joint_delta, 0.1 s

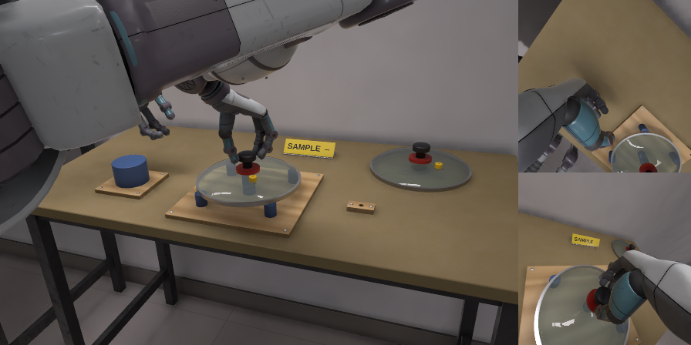R joints -49 141 61 111 58 -84 119, 741 -188 119, 0 -1 -100, 74 -67 0, 43, tips 20 25 153, 34 88 154, 8 89 154. L joints 117 36 -96 80 107 -75 115, 811 69 153, -22 -79 -57, -15 -55 82, 43, tips 21 -27 153, 30 -89 155, 6 -90 154. Torso joints 431. Camera -171 -568 525, 85 33 -42, 34 -94 -5

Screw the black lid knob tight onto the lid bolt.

R513432481536429673274501t501501500i500501500m500501500 L500500500500500500500499t500499500m500499500
